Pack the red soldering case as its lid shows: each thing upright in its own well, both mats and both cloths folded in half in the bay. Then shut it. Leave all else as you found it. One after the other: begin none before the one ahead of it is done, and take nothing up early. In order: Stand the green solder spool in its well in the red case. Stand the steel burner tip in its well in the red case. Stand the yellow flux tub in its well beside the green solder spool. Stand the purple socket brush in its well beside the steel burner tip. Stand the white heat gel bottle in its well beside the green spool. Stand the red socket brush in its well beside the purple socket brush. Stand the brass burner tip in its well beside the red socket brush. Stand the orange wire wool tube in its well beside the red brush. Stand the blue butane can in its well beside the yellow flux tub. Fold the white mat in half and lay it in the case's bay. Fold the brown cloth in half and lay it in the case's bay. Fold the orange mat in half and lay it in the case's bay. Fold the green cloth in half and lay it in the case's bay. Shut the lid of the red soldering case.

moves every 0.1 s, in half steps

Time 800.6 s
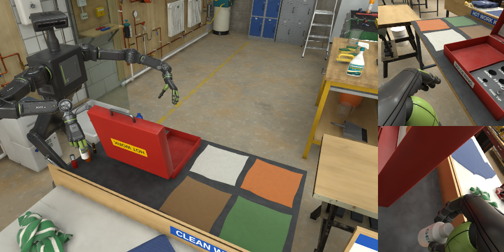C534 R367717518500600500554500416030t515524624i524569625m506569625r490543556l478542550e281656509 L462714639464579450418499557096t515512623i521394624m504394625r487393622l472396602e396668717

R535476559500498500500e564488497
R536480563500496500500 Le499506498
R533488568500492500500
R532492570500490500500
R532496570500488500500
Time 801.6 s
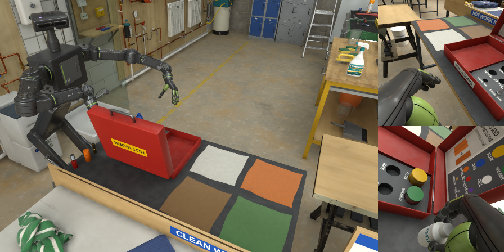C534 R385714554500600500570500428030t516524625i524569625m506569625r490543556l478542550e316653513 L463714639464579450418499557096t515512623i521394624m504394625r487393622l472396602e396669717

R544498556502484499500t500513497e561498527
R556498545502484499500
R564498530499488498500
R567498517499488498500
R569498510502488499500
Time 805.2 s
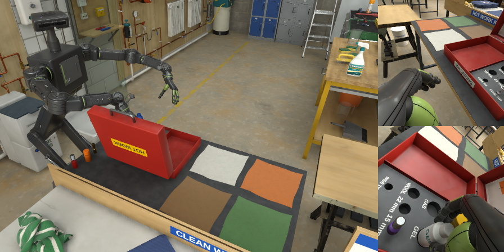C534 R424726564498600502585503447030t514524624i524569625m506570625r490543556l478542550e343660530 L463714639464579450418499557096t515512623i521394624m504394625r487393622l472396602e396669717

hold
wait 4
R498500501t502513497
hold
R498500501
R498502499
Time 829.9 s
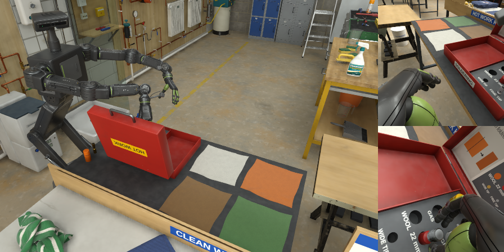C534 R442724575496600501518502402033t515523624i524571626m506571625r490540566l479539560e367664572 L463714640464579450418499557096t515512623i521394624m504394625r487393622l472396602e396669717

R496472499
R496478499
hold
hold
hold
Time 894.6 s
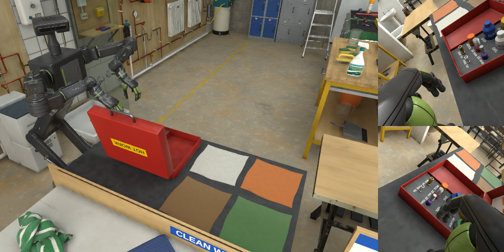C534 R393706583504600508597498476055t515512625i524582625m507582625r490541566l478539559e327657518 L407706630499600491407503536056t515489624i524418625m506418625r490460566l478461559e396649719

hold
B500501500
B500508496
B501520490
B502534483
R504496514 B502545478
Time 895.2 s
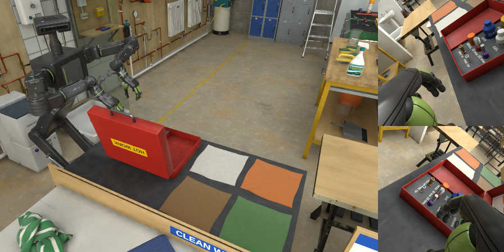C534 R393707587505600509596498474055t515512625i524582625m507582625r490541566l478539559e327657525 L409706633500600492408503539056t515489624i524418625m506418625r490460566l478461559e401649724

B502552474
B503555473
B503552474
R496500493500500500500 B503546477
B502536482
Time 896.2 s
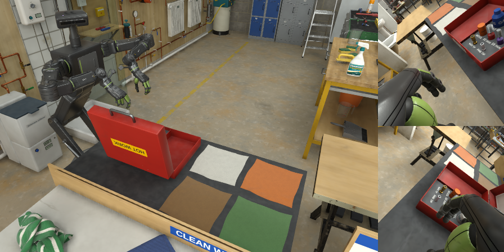C534 R399707608506600507592497461055t515512625i524582625m507582625r490541566l478539559e324657555 L420706651498600492414503551056t515489624i524418625m506418625r490460566l478461559e424649742

B502517477
B503524470
B504529464
B505532457
B506536451
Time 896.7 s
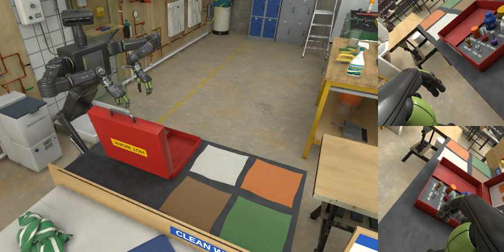C534 R397706610506600506587497450055t515512625i524582625m507582625r490541566l478539559e317656565 L424706651497600491421503561056t515489624i524418625m506418625r490460566l478461559e439649739

B507540446
B508544441
B508548436
B509552432
B510554428
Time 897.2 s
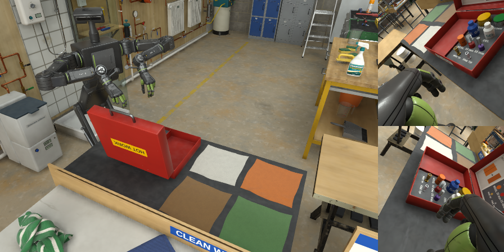C534 R394706611508600505575498434055t515512625i524582625m507582625r490541566l478539559e306657587 L429706646495600492435503576056t515489624i524418625m506418625r490460566l478461559e465649728

B511556424
B511558421
B511560420
B512561419
B512562417
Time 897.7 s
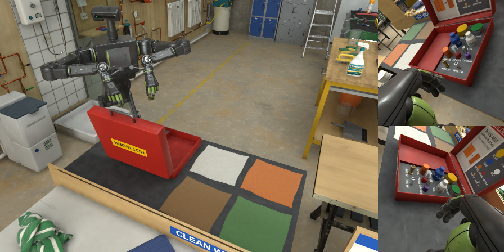C534 R391706615509600502549498413055t515512625i524582625m507582625r490541566l478539559e299657618 L435706637493600494463503593056t515489624i524418625m506418625r490460566l478461559e493649705

B512563416
B512563416
B512562417
B512561419
B512559421
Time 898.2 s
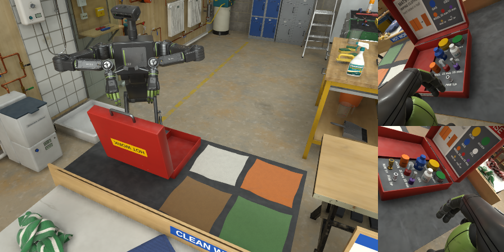C534 R390706620509600500522498403055t515512625i524582625m507582625r490541566l478539559e303657652 L438706628492600496491503600056t515489624i524418625m506418625r490460566l478461559e514649674

B511557422
B510555425
B510553430
B509551433
B508547437
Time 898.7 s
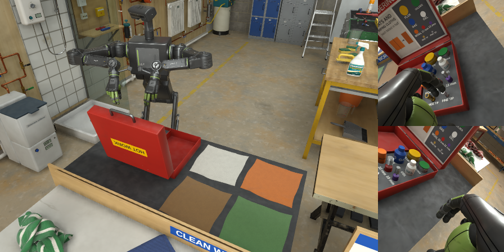C534 R389706624508600497491498400055t515512625i524582625m507582625r490541566l478539559e315657679 L437706617491600499522503597056t515489624i524418625m506418625r490460566l478461559e524649641

B507543443
B507539448
B506534454
B505530459
B504526465
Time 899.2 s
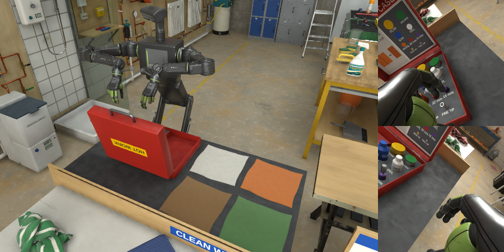C534 R389706627508600495472498404055t515512625i524582625m507582625r490541566l478539559e327657695 L436706611491600501540503591056t515489624i524418625m506418625r490460566l478461559e525649618

B503521472
B502517478
B501511485
B500506492
B500503498
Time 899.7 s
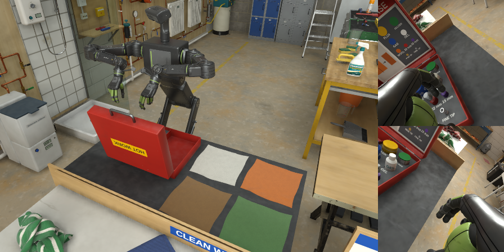C534 R390706628507600495465498406055t515512625i524582625m507582625r490541566l478539559e333657701 L435706609491600502547503588056t515489624i524418625m506418625r490460566l478461559e524649609

B501505500
B503511500
B504518499
B505525498
B506531497
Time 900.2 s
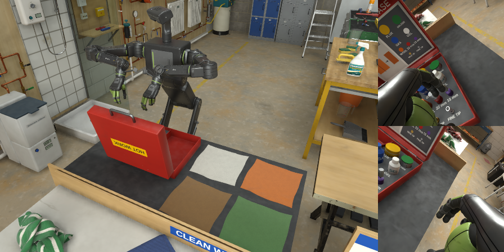C534 R394707626508600495465498406055t515512625i524582625m507582625r490541566l478539559e339657697 L438706606492600501547503588056t515489624i524418625m506418625r490460566l478461559e530649605

B506535497
B507541497
R501498502 B509545496
B510550495
B511553495
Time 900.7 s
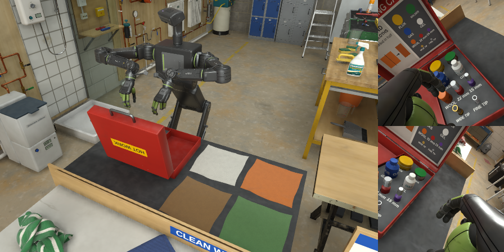C534 R413706612507600494464497407055t515512625i524582625m507582625r490541566l478539559e358657685 L458706592491600502549503587056t515489624i524418625m506418625r490460566l478461559e548649590

B511558495
B512561495
B512563495
B513565495
B513567495
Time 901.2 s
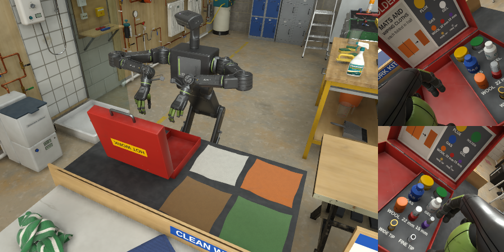C534 R439706593507600494462498408055t515512625i524582625m507582625r490541566l478539559e385657667 L483706572491600502550503586056t515489624i524418625m506418625r490460566l478461559e573649569

B513567494
B513568494
B513567494
B513566495
B513565495
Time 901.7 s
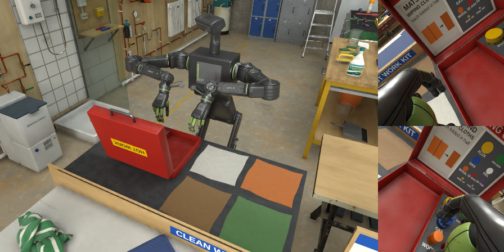C534 R468706571507600494460498408055t515512625i524582625m507582625r490541566l478539559e415657647 L511706549491600502552503585056t515489624i524418625m506418625r490460566l478461559e601649544

B513564494
B512561494
B511556495
B510553496
B510549496
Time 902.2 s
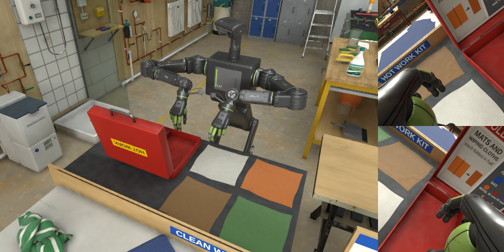C534 R492706552507600494458498409055t515512625i524582625m507582625r490541566l478539559e441657629 L535706529491600502554503584056t515489624i524418625m506418625r490460566l478461559e625649522

B509545496
B508540497
B506535497
B506530497
B505524498
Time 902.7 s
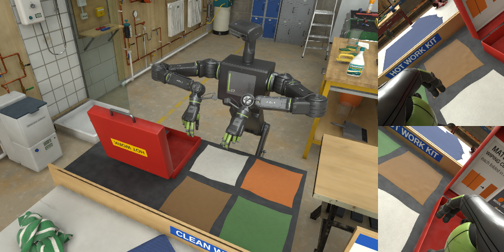C534 R508706539507600494457498410055t515512625i524582625m507582625r490541566l478539559e457657617 L551706515491600503555503584056t515489624i524418625m506418625r490460566l478461559e640649508

B503518499
B502511499
B501505499
hold
hold
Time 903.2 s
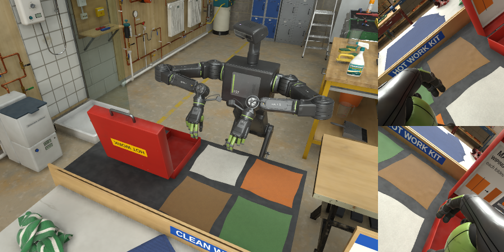C534 R512706536507600494457498410055t515512625i524582625m507582625r490541566l478539559e462657614 L555706512491600503555503583056t515489624i524418625m506418625r490460566l478461559e644649504

hold
hold
hold
R507510502 L507510504
R511522503 L512522507501500502500
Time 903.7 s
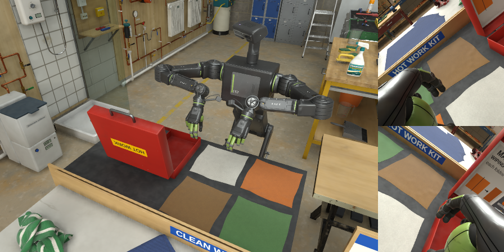C534 R512707536507600494457498410055t515512625i524582625m507582625r490541566l478539559e462657613 L555707512491600502555503583056t515489624i524418625m506418625r490460566l478461559e644649504

R515530502501498502500 L515530508
R517534502 L517534508501500502500
R519540503501498502500 L519540509
R522544504 L519544509503498503500
R524546504501498502500 L522548511
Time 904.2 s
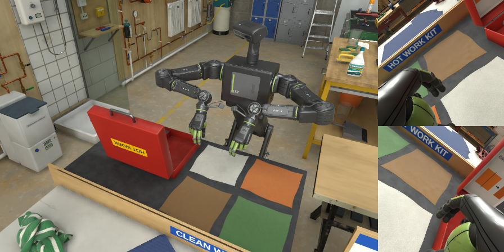C534 R516717536506600495458498409055t515512625i524582625m507582625r490541566l478539559e463663609 L558716514490599503555503583056t515489624i524418625m506418625r490460566l478461559e648656504

R524550504e512524476 L522550513501500504500e517528502
R521550502501498502500 L522550511
R517550502 L517550510501500502500
R511546503501500502500 L512548507
R507542502 L507542504
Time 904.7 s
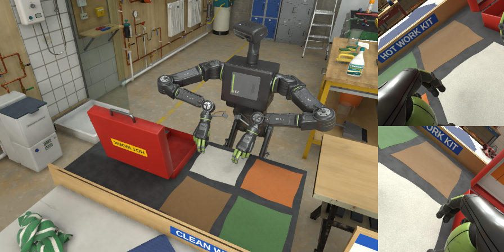C534 R521732537504600496459498409055t515512625i524582625m507582625r490541566l478539559e466671604 L564732517487599505554503584056t515489624i524418625m506418625r490460566l478461559e651665505

R503538503 L505536503
R501532502 L502534501
R501526502 L501528502
R502522501e503508497 L501522502e493506498
R501516502 L501516502e498504499
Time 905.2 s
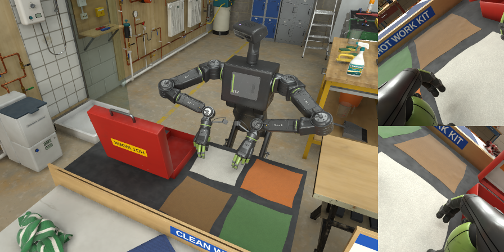C534 R522741537504600496459498409055t515512625i524582625m507582625r490541566l478539559e467676604 L564741517487599505554503584056t515489624i524418625m506418625r490460566l478461559e651670505

R501512502 L501512502
R501506502 L501506502
hold
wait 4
R499498502
hold
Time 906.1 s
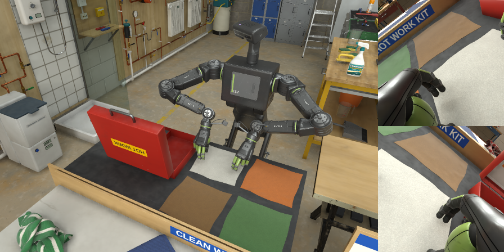C534 R521743537504600496459498409055t515512625i524582625m507582625r490541566l478539559e467677604 L564742517487599505554503584056t515489624i524418625m506418625r490460566l478461559e651671505

hold
hold
R501504502 L501504502
R503508503 L501508502
R503510503 L501510502
R501510502 L501510502
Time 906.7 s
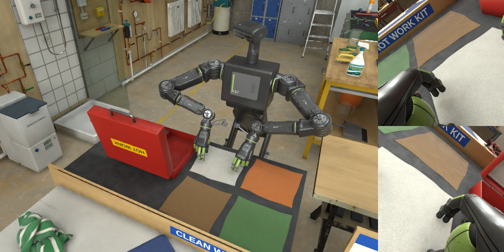C534 R522744537504600496459498409055t515512625i524582625m507582625r490541566l478539559e468678604 L564744517487599505554503584056t515489624i524418625m506418625r490460566l478461559e650672506

R500508500 L501510504
R502508501 L501508502
R502508501 L502508501
R501506502 L502506501
R501504502 L501504502
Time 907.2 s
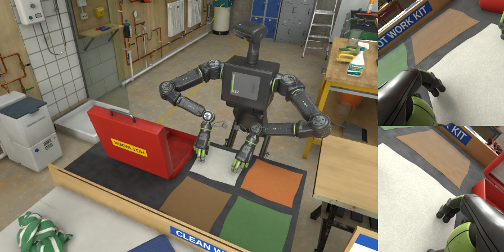C534 R522747537504600496459498409055t515512625i524582625m507582625r490541566l478539559e468680604 L564747517487599505554503584056t515489624i524418625m506418625r490460566l478461559e650674506

R501504502t500500499 L501504502
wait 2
Rt501499500
Rt501500500
hold
Rm499501500
Rt501505501i500495500m500495500 Lt500495500i500505500m500505500
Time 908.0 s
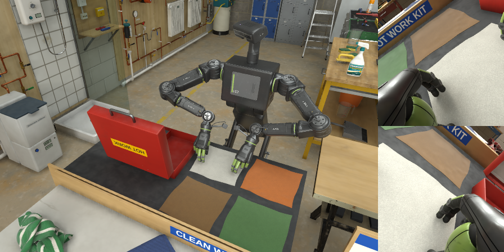C534 R522747537504600496459498409056t515511624i524582625m506582625r490541566l478539559e468680604 L564747517487599505554502584056t515489624i524418625m506418625r490460566l478461559e650674506

L501504502497500503500
Ri500495500 L501504502495500504500i500505500m500505500
Rt500505500i500495500m500495500 Li500505500m500505500
Ri500495500m500495500 Lt501495500i500505500m500505500
Ri500495500m500495500 Li500505500m500505500
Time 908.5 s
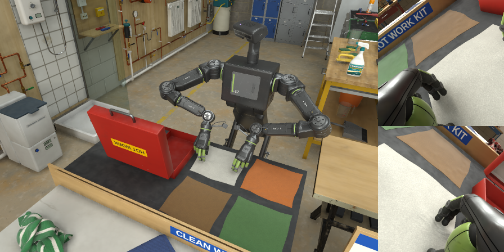C534 R522747537504600496459498409046t514513625i524573625m507574625r490541566l478539559e468680604 L564747518486599504554504584046t514488624i524426625m506426625r490460566l478461559e650675506

Rt501500500i500495500m500495500 Lt501500500i500505500m500505500
Ri500495500m500495500 Li500505500m500505500
Ri500494500m500495500 Li500505500m500505500
Ri500494500m500495500 Li500505500m500505500
Ri500494500m500495500 Li500505500m500505500
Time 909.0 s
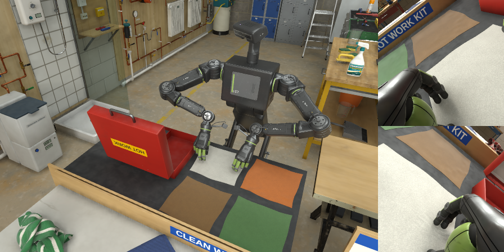C534 R522747537504600496459498409041t515511625i524566626m507568626r490541566l478539559e468680604 L564747517486599504554504584041t514489624i524433625m506433625r490460566l478461559e650675506

Ri500494500m500494500 Li500505500m500505500
Ri500494500m500494500 Li500505500m500505500
Ri500494500m500494500 Li500505500m500505500
Ri500494500m499499499 Li500505500m500505500
Ri500494500 Li500505500m500505500
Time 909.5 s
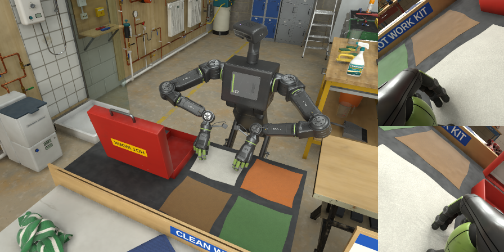C534 R522747536504600495459497409033t515512625i524556626m506565626r490541566l478539559e468680604 L564747517486599504554504584033t514489624i524441626m506442626r490460566l478461559e650675506

Ri499494500 Li500505500m500506500
Ri499494499 Li500506500m500506500
Ri500493498 Li500506500m500506500
Rt500508500i500497499m500498500r500500499 Li500506499m500506499
Rt501513499i499498499m500496499r500500497l500500498 Li500506498m500506499
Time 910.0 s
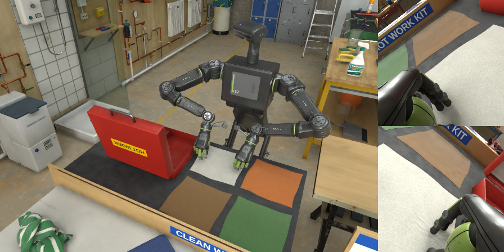C534 R522747537504600496459498409027t515515625i524548625m506565625r490541566l478539559e468680604 L564747517486599504554505584025t515490624i524450625m506449626r490460566l478461559e650675506

Rt501514498i499498499m500495498l501500497 Lt501490500i499502499m500503498
Rt501514498i499497499m500495498r500500497 Lt501485499i499503499m500503498r500499498l501499498
Rm500496499r500500497l501501498 Lt501484499m500503498r500500497
Ri499498500l501501498 Li499503499r500500497l501499497
Rt500506499i499498499m500497500r500500497l500500498 Lt501494500i501500500m500501501r500500502l500501502
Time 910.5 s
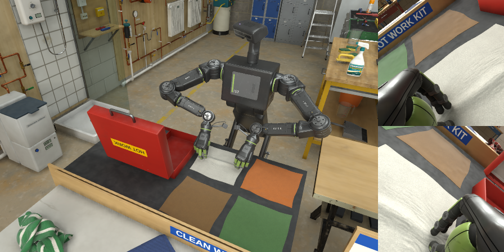C534 R522747537504600496459498409011t515526623i522545624m506559624r490541561l479540555e468680604 L564747518486599504555504584014t514484624i523454624m506455623r490460563l479460557e650675506

Rt500506499i500497499l500500498 Lt501490500i500498501m500499501r500500502l500501502
Rt500504500m500497500r500501497l500500498 Lt501494500i501499501m500499502r500500503
Rl500501498 Lt501488499i500499500m500500501
Rt500505500m500497500r500501497l500501498 Lt501483498i499503499m500503499r500500498l500499498
Rt500505499m500497500r500501498 Lt501481498i498504499m500504498r500500497l501500497
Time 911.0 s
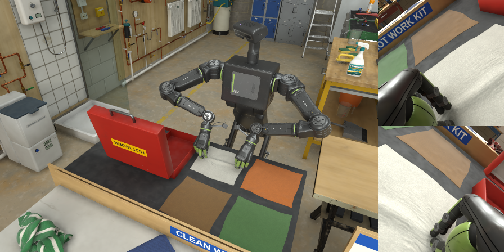C534 R522747537504600496459498409004t515530623i523543623m506555624r490541557l478541552e468680604 L564747518486599504554504584010t515480625i522456624m506455624r490460565l479461558e650675506

Rt500505499m500497500r500501498l500501499 Ll501500497
Rt500505499m500497500l500501499 Lt501485498i500501500r500500497l501499498
Rr500501499 Li500501500r500500497l501500498
Ll500500498
Rt501504499m500498499 Lt501492498r500500497l500500498
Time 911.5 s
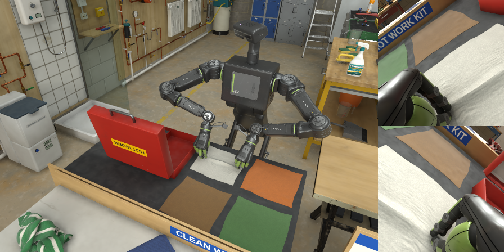C534 R522747537504600496459497409001t515532623i523543623m506553624r490543556l478542551e468680604 L564747518486599504554504584000t515469624i522457623m506457623r490460561l479461555e650675506

Ll500500498
Lr500499497l500499498
Ll500499498
hold
Lr499499499l500499499
hold
R501498502i500501501m500499500l500500501 L502500499i501500500m500499500
R501494502t500501500i501508502m500503500r500499504l500500502 L502496499t500498500i502493502m501492502r500500502l500500502
R501490502t500498501i502515502m500508501r500498508l501498504 L500490500t499501501i502487503m500484502r500501507l500501503
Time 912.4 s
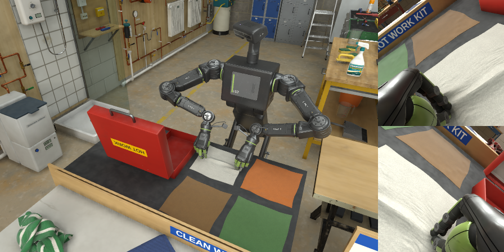C534 R522747537504600496459498409000t515534623i523544624m506553624r490542557l478542552e468680604 L564747517486599504554505584000t516466623i523455624m506456623r490459557l478459552e651675506

R501486502t500497501i501518502m500510501r500498506l501498505 L501486502500500500500t499503501i502482502m500482501r500501506l500502505
R501488504t500497501i501514500 L501488504i500487501m500486501l500501503
Ri500509500r500500502 Li499492500r500500502
Rr500500502l500500502 Lr500500502l501500502
Rr500500502 Lr500500502
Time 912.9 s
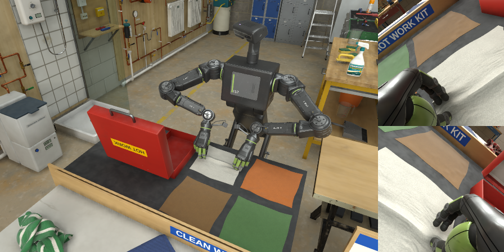C534 R522745537504600496459498409018t515530624i524563625m506563625r490541564l478540557e468679604 L564745517486599504554505584017t515469624i523437626m507436626r490460564l478460557e651674506

Rr500500502l500500502 Lr500500502
Ll500500502
hold
hold
Rl501499501
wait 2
R502494501502498499500t500489500i500511500m500512500 L501496502499502498500t500511501i500489500m500490500
R503490503t500477500i500523500m500520500 L501494504501502496500t500523501i500478500m500478500
R501488504502498499500t500471500i500529500m500525501 L501492504501502496500t500529500i500476500m500472500
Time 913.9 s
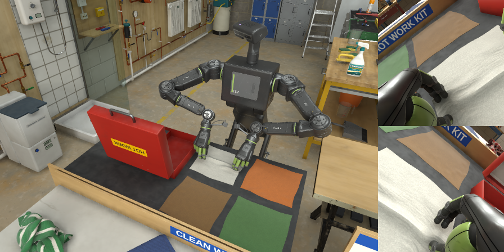C534 R522745537504600497460499408038t515521624i524574626m506573625r490541566l479539560e468678604 L564745518487599504555504583037t515479625i524427626m507427626r490460566l478460559e650674506

R501490504m500521500 L501492502501502498500i500479499m500479499e495488497
R501492502 L501494502501502498500t500512499e495488497
R501494502500498500500 L501494502501502498500
L501494502
L501494502499502498500
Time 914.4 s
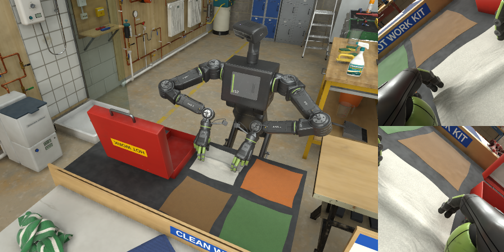C534 R522743538505600498461500408080t515499624i524594625m506594625r490541566l479539560e467677604 L564744518490599505557501582080t515501624i524406625m507406625r490460566l478460559e650671505

L501494504
hold
L501496502502500499500
hold
hold
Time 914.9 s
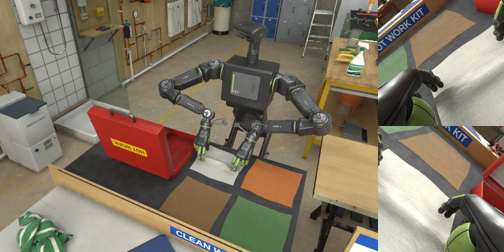C534 R522743538505600498461500408080t515499624i524594625m506594625r490541566l479539560e467677604 L564743518491599506557500582080t515501624i524406625m507406625r490460566l478460559e649671505

hold
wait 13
R502498499t500507500i500489500m500489500 L497498497t500488500i500506500m499511500
L493498489
Rt500507500i500496500m500495500 L492498488t500494500i500506500m500505500
R500498500t500506500i500497500m500497500 L493498489t500496500i500506500m500503500
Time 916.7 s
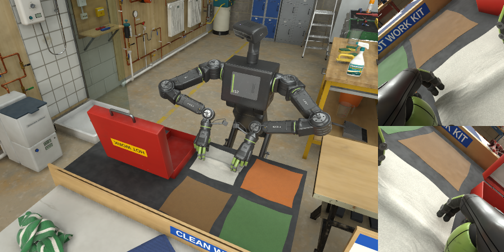C534 R522743537505600498461500408064t515506624i524586626m506585625r490541566l479539560e467677604 L563743516491599506557500582062t515491624i523413625m506415625r490460566l478460559e649670505

Rt500503500 L496498495t500499500i500502500
Rt500509500i499494499m500494499r500500499l500500499 Lt501491500i500504501m500505500r500500498l501500499
Rt500505500i499499500m500498500r500499500l500501500 Lt500497500i500503500m500501500r500500499l501500500
Rt500501500l500500501 Lt501491500i500507500m500504500r500500498l500500499
R501502502r500500501l500500501 L501502502t500503500i500501500m500499501r500500501l500501501
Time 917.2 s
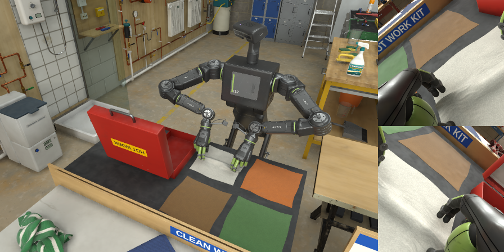C534 R522743537505600498461499408055t515513624i523583625m506582625r490540566l479539560e467677604 L563743515491599506557500582049t515484624i523420625m506419625r490460565l479460558e649670505

R501506502m500501500 L501508502t500504500i500499500m500499500
R501508502 L501510502l500500501
R501508502 L500510500
R501508502e501498496 L501508502
R501508502 L501508502
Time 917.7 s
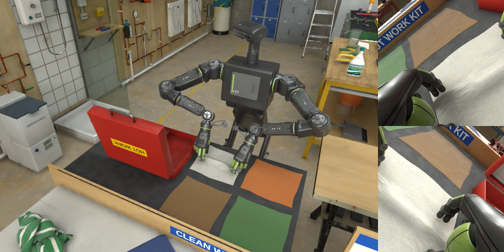C534 R522746537504600498461500408057t515511624i523583625m506583625r490540566l479539560e468678604 L563746515491599506557500582056t515489624i523418625m506418625r490460566l478461560e648672505

R501506502 L501506502
R502504501 L501504502
R502502501 L501502502
R501502502 L501502502
hold
Lm500499501
